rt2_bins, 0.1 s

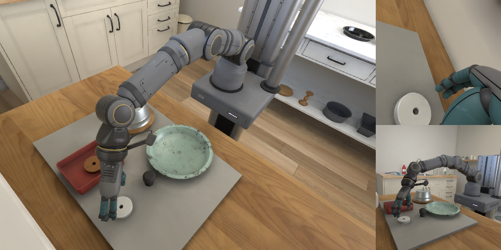R 693 66 57, 0 0 -100, 84 55 0, 71, tips 13 -2 105, 18 81 106, 3 81 105. Base. Camera 786 279 555, -59 -35 -73, -61 78 12

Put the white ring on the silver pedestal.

0 128 128 128 128 128 128 32 128 128 128 128 128 128 128 128 128 128 128 128
